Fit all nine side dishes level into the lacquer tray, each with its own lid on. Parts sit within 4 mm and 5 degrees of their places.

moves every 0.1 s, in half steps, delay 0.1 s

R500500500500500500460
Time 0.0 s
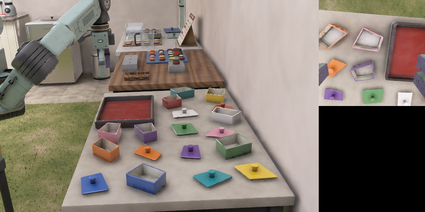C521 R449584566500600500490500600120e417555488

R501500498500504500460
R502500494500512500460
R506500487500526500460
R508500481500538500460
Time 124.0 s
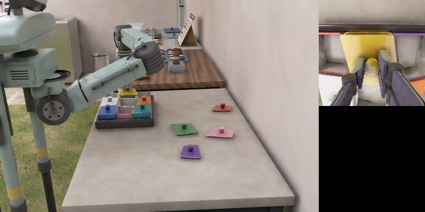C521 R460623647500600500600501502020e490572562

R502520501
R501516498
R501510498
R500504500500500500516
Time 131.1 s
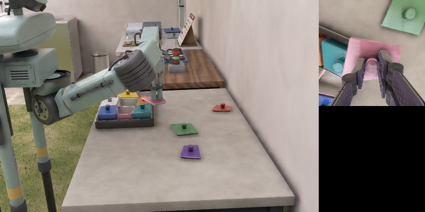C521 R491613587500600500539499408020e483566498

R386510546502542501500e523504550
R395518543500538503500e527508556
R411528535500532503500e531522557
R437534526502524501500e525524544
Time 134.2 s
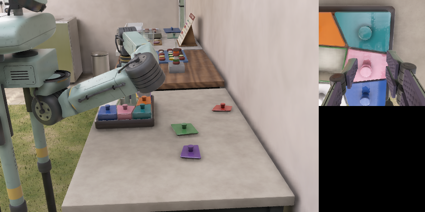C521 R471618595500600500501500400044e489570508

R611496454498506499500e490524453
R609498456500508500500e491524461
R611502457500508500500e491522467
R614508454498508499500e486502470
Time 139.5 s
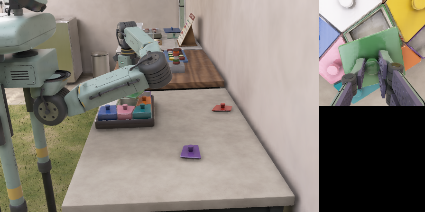C521 R467617619501600500556500583020e496576537

R483528514500474500500
R492528506500488500500
R499518502
hold
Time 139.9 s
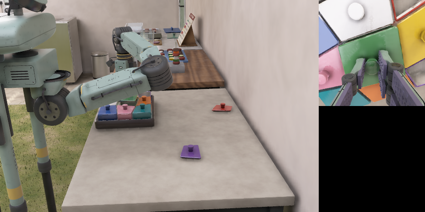C521 R462622623500600500537500593020e497580542

hold
hold
R500506500
R498514499
R498518499
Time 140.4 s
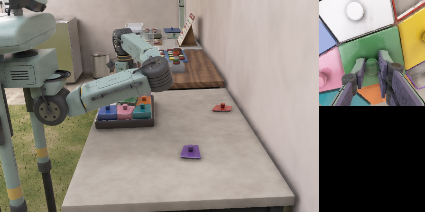C521 R462624623500600500537500593020e497581541

R500518500
hold
R500504500500498500516
hold
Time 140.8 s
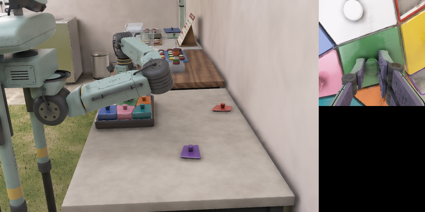C521 R462627623500600500537500593020e498582541

R500500500500500500500
hold
hold
hold
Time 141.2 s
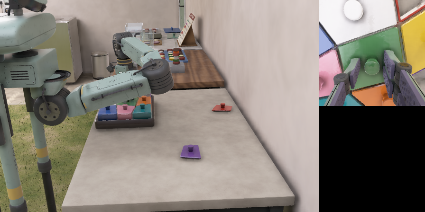C521 R462627623500600500536500593036e498582541

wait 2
R500488500
R501474498
R504464495
R509464486500500500508e494472482
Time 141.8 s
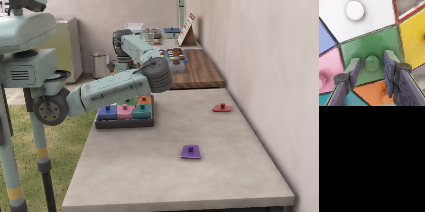C521 R462624623500600500536500593036e497581541

R520470467500502500500e495476459
R533480447500504500500
R548488426499506502500e493492408
R558492411499506502500e482482387
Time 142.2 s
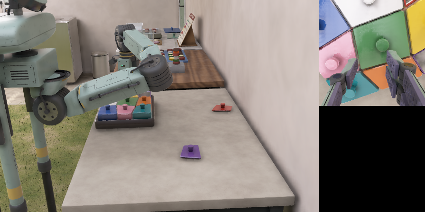C521 R467618615500600501538499593044e497578533

R562494403500506500500e478494383
R565496400500506500500e472506386
R567498397498508499500e459494383
R564500397498508499500e454498392
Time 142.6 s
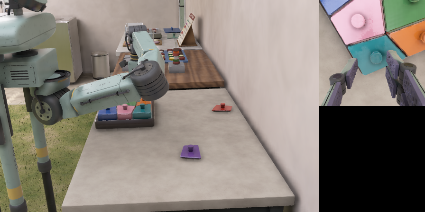C521 R481617594500600501542499591044e492577509

R563500399498506499500e450498401
R566502399499506502500e442492407
R566500399497508500500e446498421
R566500399498508499500e448506428
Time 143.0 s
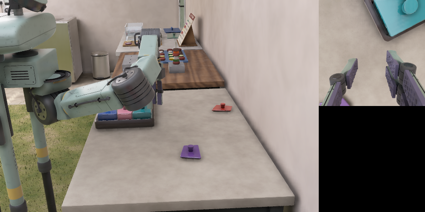C521 R494617573499600501547500588044e481576488

R566500399498506499500e441492436
R566500399500506500500e442490444
R565502400498508499500
R566508401498508499500
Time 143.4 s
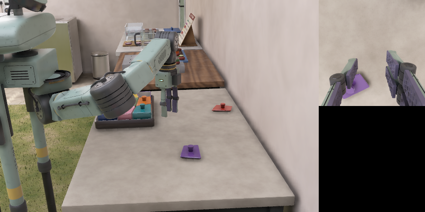C521 R507617552500600501551500586044e469576474

R564518405498506499500e459494468
R561526408500506500500e460492472
R546534426498506499500
R535544448
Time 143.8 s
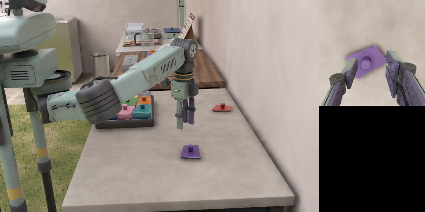C521 R520621532499600501555500583044e461576467

R519544474
R506536489
R500518500
hold
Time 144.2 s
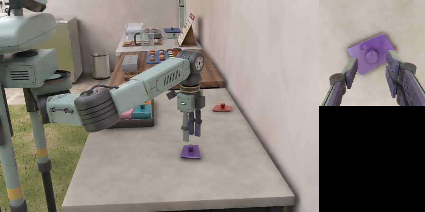C521 R523629527500600500556500583044e460581464

hold
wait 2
R500510500
R503522500
R503538500
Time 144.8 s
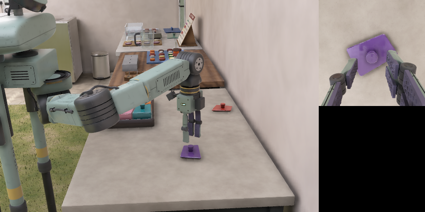C521 R523630527500600500556500583044e460582464

R502542501500500500490
R500538500
R500526500500500500460
R498516499500500500460
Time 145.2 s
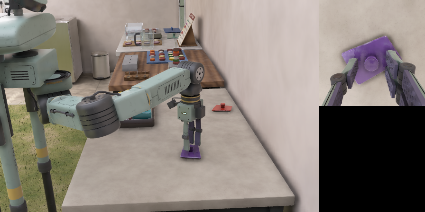C521 R524638527500600500556500583040e460585463

R500506500
hold
hold
R500486500
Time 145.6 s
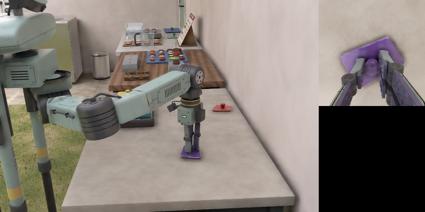C521 R524640527500600500556500583020e460586463

R499468502500502500500
R496442507500506500500
R493424518500512500500
R485414540500526500500
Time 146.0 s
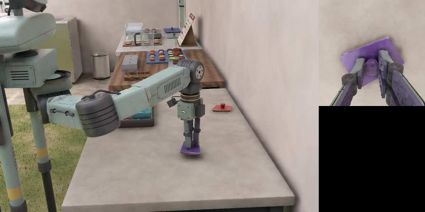C521 R523634527500600500557500582020e460583464

R477416562500542500500
R471432582500556500500
R466452594500564500500
R463470602500570500500e530458548
